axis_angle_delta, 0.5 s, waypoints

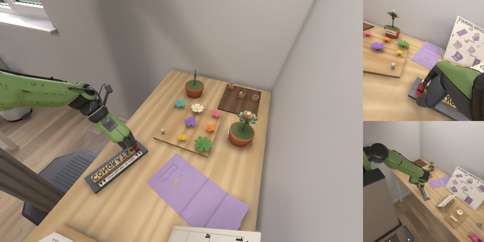R 159 -549 47, 19 -6 -98, -31 -95 0, 20, tips 14 23 124, 14 71 126, 7 43 74, -10 40 66. Base. Camera -99 -880 565, 61 29 -74, 42 -91 -1

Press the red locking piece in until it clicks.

position: -0.7 -2.1 -0.5; rotation: -0.61 -0.79 -0.06 1.2; gripper: 1.9; thumb: 0.0 0.0 0.0; index: 0.0 -0.1 -0.1; middle: 0.0 0.0 0.0; ring: 0.0 0.0 0.0
base: 0.0 0.0 0.0
